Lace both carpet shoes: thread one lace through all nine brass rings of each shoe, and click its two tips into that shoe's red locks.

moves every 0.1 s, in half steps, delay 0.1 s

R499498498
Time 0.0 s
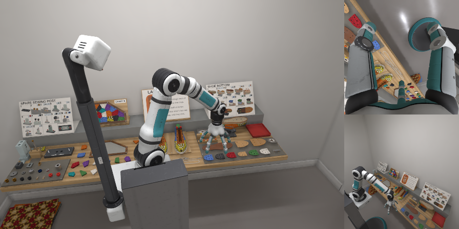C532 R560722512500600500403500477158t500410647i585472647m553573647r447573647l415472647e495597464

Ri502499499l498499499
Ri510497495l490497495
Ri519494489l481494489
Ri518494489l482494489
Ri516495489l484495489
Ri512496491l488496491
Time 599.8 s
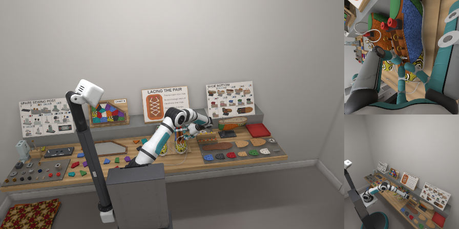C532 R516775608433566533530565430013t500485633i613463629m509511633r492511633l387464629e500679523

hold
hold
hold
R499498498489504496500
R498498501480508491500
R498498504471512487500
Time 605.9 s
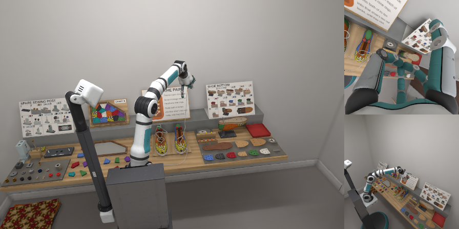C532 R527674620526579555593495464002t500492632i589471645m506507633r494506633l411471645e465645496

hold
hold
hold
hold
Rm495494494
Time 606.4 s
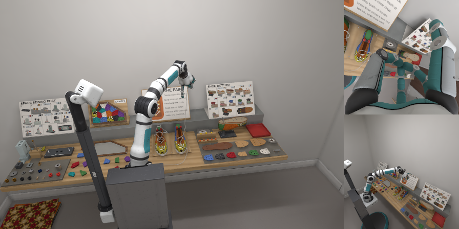C532 R527674620526579555593495464002t500492632i589471645m506507633r494506633l411471645e465645496

hold
hold
R499508498496492495500
R498520501491484492500
R494538505484472487500
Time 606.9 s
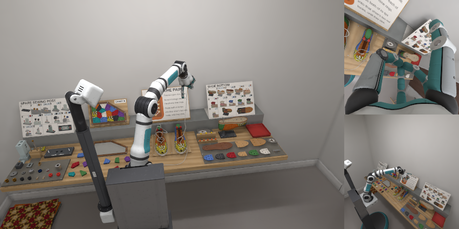C532 R527676620525580554595491469001t500492632i589471645m506507632r494506633l411471645e465645497

R492554509479462481500
R490572510474450478500
R489584515470438473500
R487594516467428473500
R486600517466424474500
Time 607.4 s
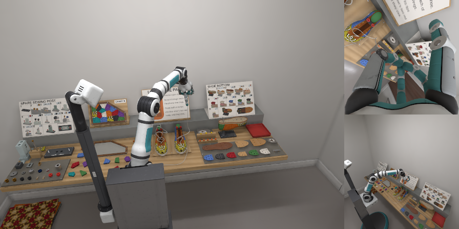C532 R524697624519588544592469523001t500492632i589471645m506507632r494506633l411471645e468649505

R486602517466424474500
R484602518466424474500
R483600520467428473500
R479600522469432469500
R474600525468438464500
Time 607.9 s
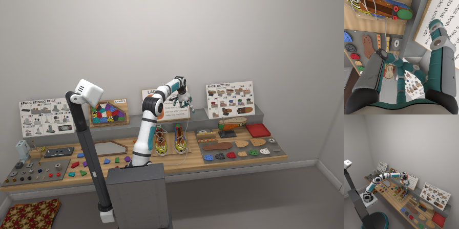C532 R520722628517595528551468579001t500492632i589471645m506507632r494506633l411471645e470655516

R470598527465442461500
R470598530464446460500
R470598530461448459500
R470596530461450462500
R470592530462452467500
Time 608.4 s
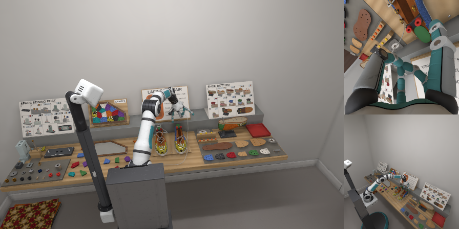C532 R512752637543590508489496599001t500492632i589471645m506507632r494506633l411471645e465671535

R469582526471466475500
R470568520483482486500
R471554511493492495500
R473544505
R476536499502500499500
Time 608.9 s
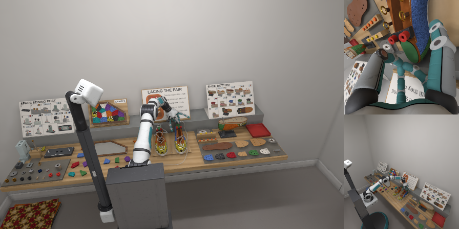C532 R505770642553585503472514595001t500492632i589471645m506507632r494506633l411471645e460683544

R479530497
R482520497
R486512496t500503498m496495495r504497496
R492506496t500501499m498498498r502499498
Rt500499500m500501500r500501500
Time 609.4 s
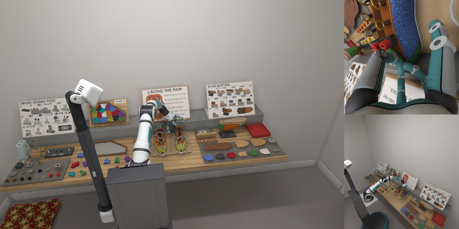C532 R500776642554584503473513595002t500492632i589471645m506507632r494506633l411471645e458684545

hold
Rt500499500m500501500r499501500
Rm500501500
Rt500498499m501502499r499502499
Rt500496499m502503499r498503499
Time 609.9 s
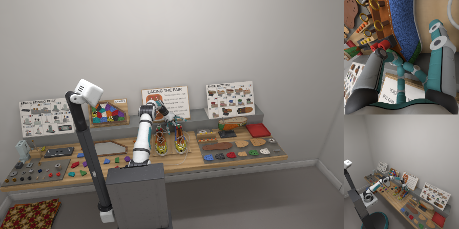C532 R500776642553584503473513595006t500490632i589471645m507509633r492508633l411471645e458684545

Rt500496500i503499499m502502500r498503500l497499499
Ri513496492m501501500r499503500l487496493
R500496497i513496492l487496492
R495490497t500499501i511497492l489497493
R490482498i507498495l492498495
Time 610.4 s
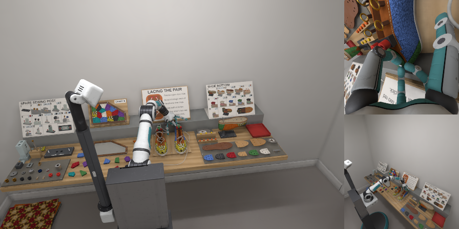C532 R500775642553584503473513595013t500486632i602467638m509511632r491512632l399467638e457684545

R493482498502502506500i507498495m500501500l493498495
R500486497505506512500i506498495r501500500l493498494
R509490498507514521500i506498495l494498495
R514494499507518528500
R518496500508522532500i503499497l497499497
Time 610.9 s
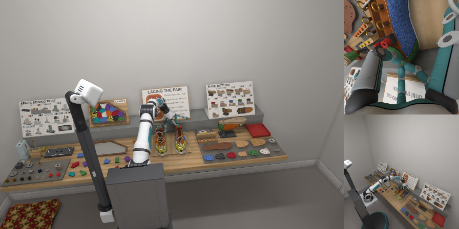C532 R500772642542591503480506598013t500486633i611464631m509512632r492512632l388464630e461682544

R520496499508522535500
R520496499505522535500i501500499
R520496499505524535500
R518496500502524534500
R517496499501522533500
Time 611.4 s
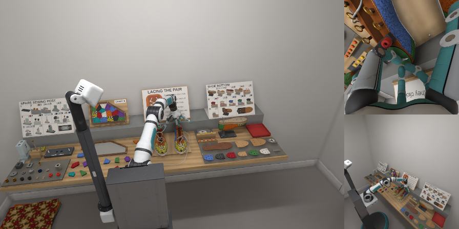C532 R504772642512599502502498600013t500486633i612464629m509512632r492512632l387464629e471687545

R514496499502518527500
R512496498501514523500
R506498498500508513500
hold
hold
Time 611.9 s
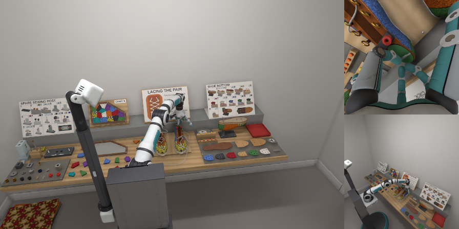C532 R506772642496600502513499599013t500486633i612464629m509512632r492512632l387464629e476693545

R500498497500500500500
hold
hold
hold
hold
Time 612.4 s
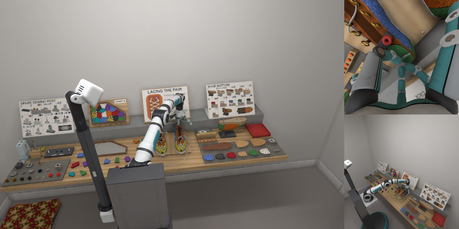C532 R506772642496600502513499599013t500486633i612464629m509512632r492512632l387464629e476693546

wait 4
R500488497
R500478497501496502500
R500476497502492506500
R502482496504488507500
R502486496504484507500
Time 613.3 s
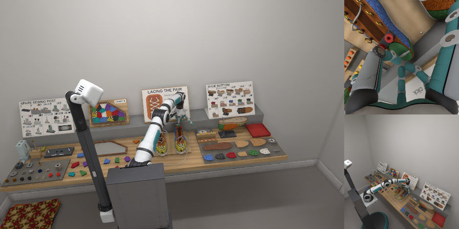C532 R506768642492600503507498600013t500486633i612464629m509512632r492512632l387464629e477692545

R501486494504484507500
R501488494504486507500
R502492496504488507500
R500506497504490505500
R500520497503494503500
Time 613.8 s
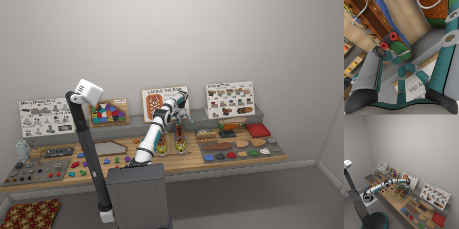C532 R507767642486599505495494600013t500486633i612464629m509512632r492512632l387464629e479692544

R500524497
R500522497
R497512497
hold
hold
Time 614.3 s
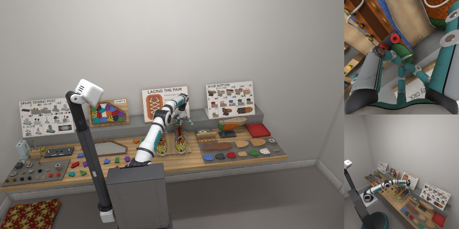C532 R507771642485599505494494600013t500486633i612464629m509512632r492512632l387464629e480693544

hold
hold
R490502498500498500500
R482506500
R482510500500498500500
R486512499
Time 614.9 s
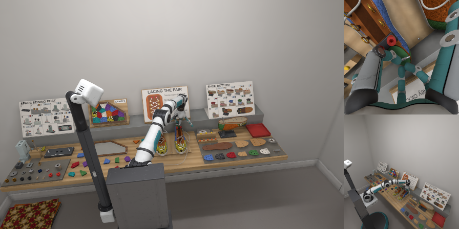C532 R504772642485599505493494600013t500486633i612464629m509512632r492512632l387464629e479692545

R493512498
R497510497
R500506497
hold
hold
